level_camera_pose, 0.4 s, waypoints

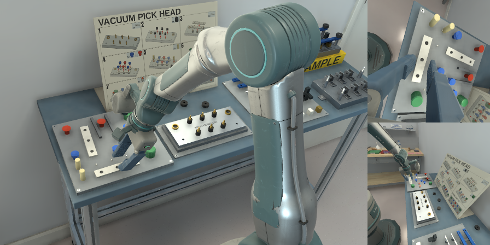R -92 783 704, -38 92 5, -45 -24 86, 30. Camera 824, 7 67 74, 99 -11 0
R477696426462592505455476586030

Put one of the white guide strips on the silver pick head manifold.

R477702426461592505454476586030
